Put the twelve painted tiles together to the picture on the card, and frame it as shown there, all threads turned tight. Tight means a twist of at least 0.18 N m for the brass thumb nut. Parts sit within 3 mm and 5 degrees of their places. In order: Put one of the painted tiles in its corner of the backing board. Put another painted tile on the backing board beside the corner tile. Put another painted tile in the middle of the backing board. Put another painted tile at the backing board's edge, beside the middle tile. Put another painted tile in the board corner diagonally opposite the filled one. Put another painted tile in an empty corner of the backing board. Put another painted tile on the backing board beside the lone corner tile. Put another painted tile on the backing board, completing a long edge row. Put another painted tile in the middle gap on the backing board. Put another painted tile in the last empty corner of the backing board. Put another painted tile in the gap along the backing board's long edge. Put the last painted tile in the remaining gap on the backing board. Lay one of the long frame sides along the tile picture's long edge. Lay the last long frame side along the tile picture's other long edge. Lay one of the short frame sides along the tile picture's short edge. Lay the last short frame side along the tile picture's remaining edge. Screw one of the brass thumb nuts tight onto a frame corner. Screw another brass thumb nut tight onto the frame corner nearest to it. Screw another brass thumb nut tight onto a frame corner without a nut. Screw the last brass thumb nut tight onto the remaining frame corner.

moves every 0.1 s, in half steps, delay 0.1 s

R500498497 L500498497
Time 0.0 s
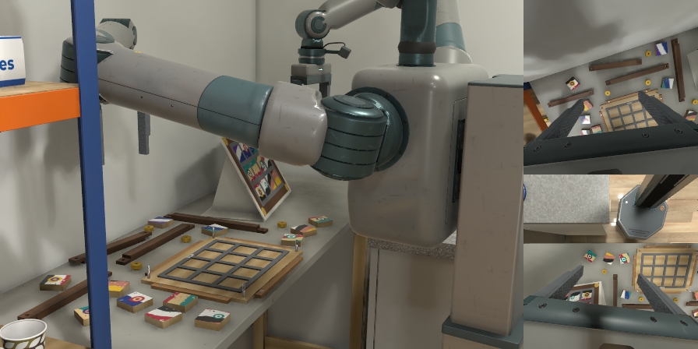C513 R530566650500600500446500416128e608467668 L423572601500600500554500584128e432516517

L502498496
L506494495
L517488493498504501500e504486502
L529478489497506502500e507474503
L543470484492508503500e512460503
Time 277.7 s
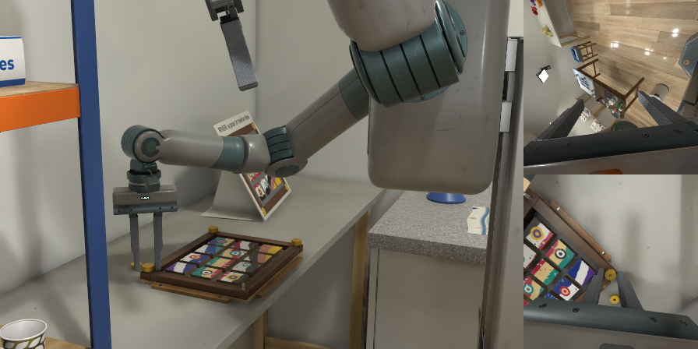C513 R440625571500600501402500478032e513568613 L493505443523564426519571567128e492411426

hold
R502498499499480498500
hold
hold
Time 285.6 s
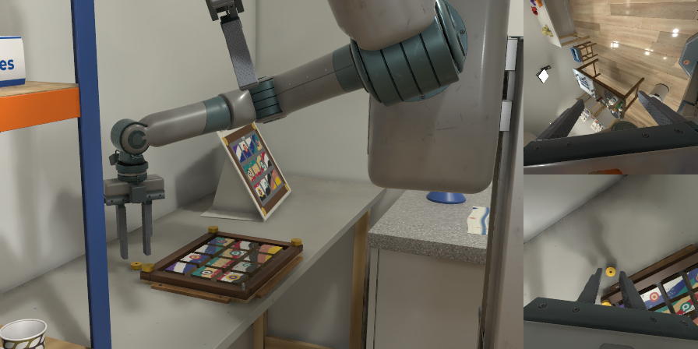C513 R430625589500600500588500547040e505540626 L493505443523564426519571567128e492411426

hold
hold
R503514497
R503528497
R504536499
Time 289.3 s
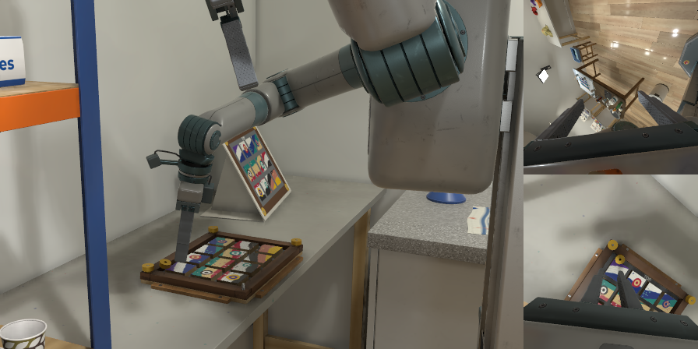C513 R456618573481598510502490600032e515538636 L493505443523564426519571567128e492411426

R466504518501526516500
hold
hold
R500498500501502502500
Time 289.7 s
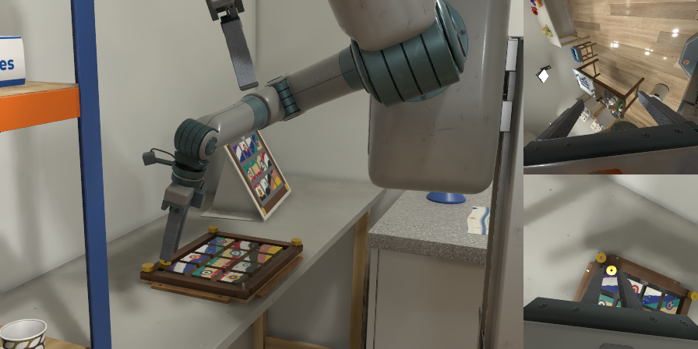C513 R450619576475596513518491598032e516540635 L493505443523564426519571567128e492411426

hold
R502498499
hold
R498502501499500498500
R495506504498500494500
R493516504
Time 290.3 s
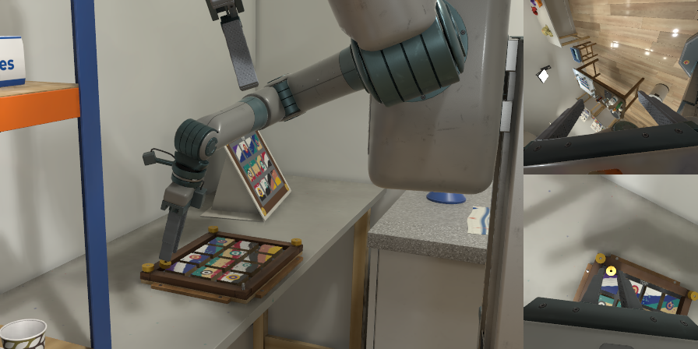C513 R450619576475596513518491598032e516540635 L493505443523564426519571567128e492411426

R491524505
R495528504
R497524503
R498516501
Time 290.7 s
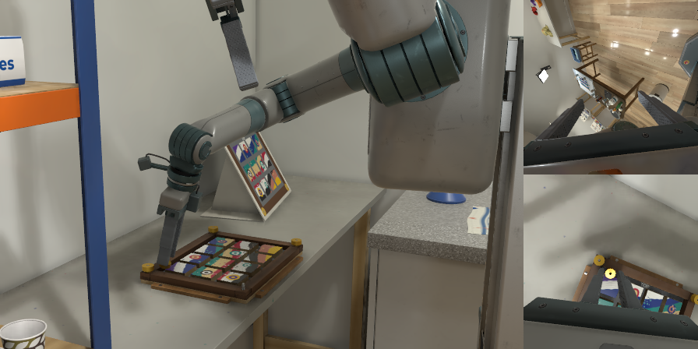C513 R449623577477596513518491598032e515541634 L493505443523564426519571567128e492411426

R500508500500500500468
hold
hold
hold
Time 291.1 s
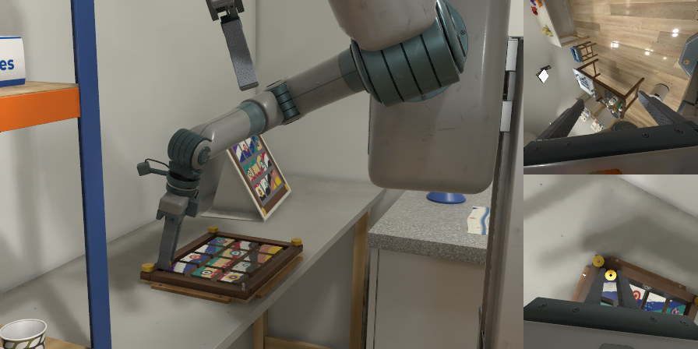C513 R448625577477597513518492598025e515542634 L493505443523564426519571567128e492411426

R501494497
R507476496
R515458489502496499500
R547450471503472491500
R583456451506444481500
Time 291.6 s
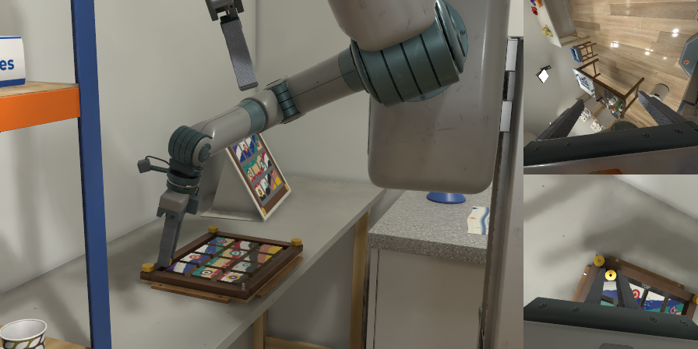C513 R449622577477596513518491598025e515541634 L493505443523564426519571567128e492411426

R615470434506416475500
R633484424507398470500
R642494419504388469500
R643498416503386470500
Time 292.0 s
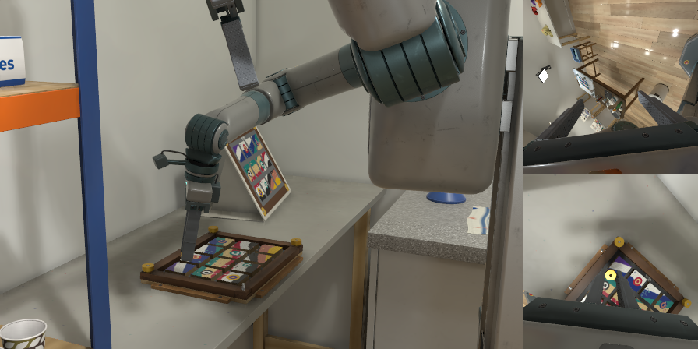C513 R464617568483598509479488597025e515537636 L493505443523564426519571567128e492411426

R638498420499392473500
R626498428496402476500
R599498444496422482500
R573498459496442487500
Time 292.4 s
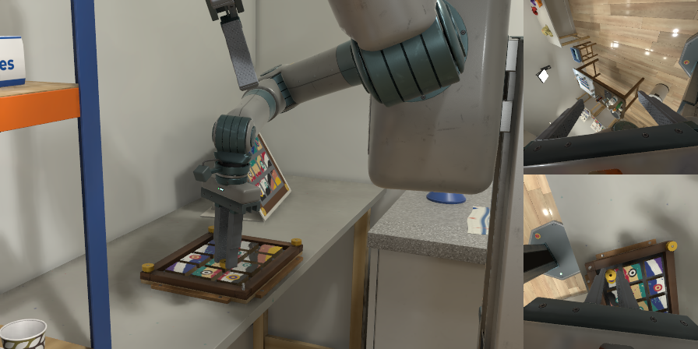C513 R485617556494600503427494568025e512535634 L493505443523564426519571567128e492411426

R544502475497466492500
R523508486498482494500
hold
R503506497
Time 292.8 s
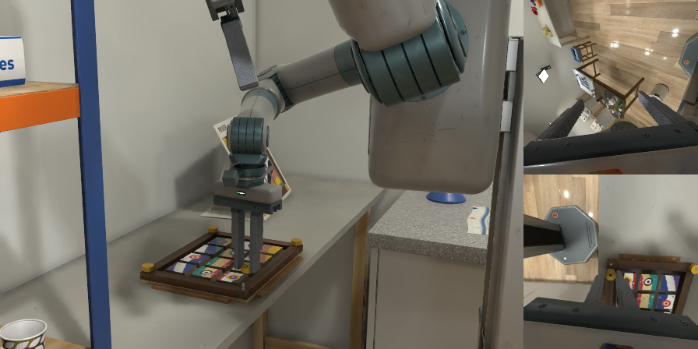C513 R493617551499600500413499549025e510535632 L493505443523564426519571567128e492411426

hold
hold
hold
R496502489
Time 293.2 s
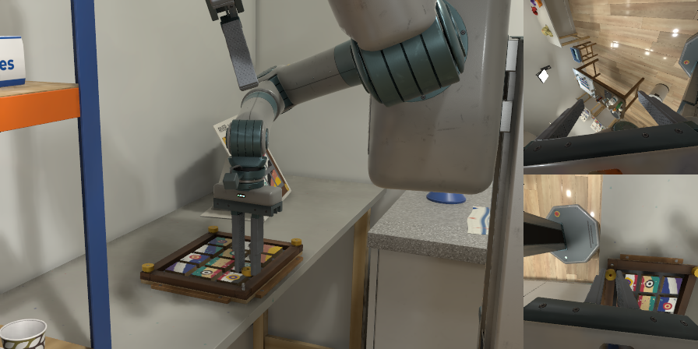C513 R494618551500600500412500547025e509536632 L493505443523564426519571567128e492411426

R491506480
R489508479
R490510482
R494512489
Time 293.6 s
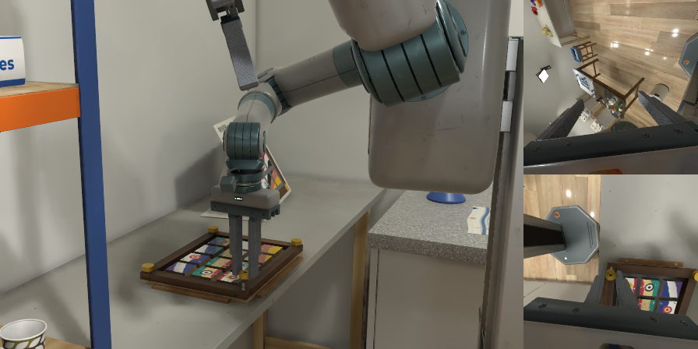C513 R492619548501600500412500547025e508537630 L493505443523564426519571567128e492411426

R498512494
R501512497
R502514499
R502516499
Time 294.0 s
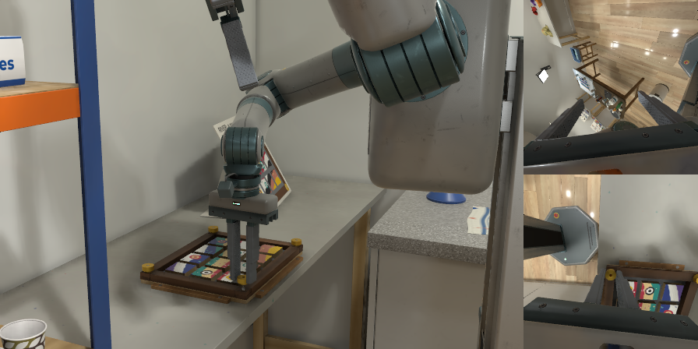C513 R492622547500600500412500547025e507538629 L493505443523564426519571567128e492411426

R502516499
R502512499
hold
hold
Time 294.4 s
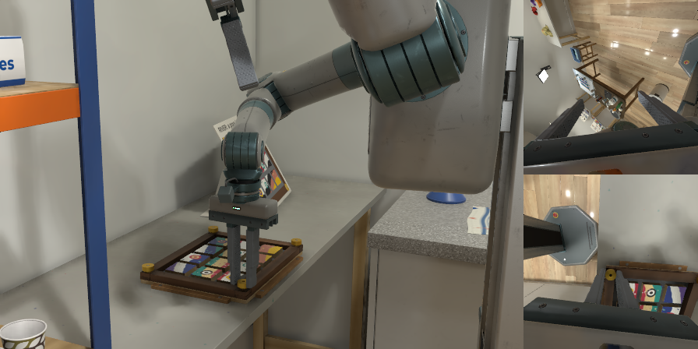C513 R492624547500600500412500547025e507539629 L493505443523564426519571567128e492411426

hold
hold
R502504499501534502500
R502504499501570502500
R502504499500610500500
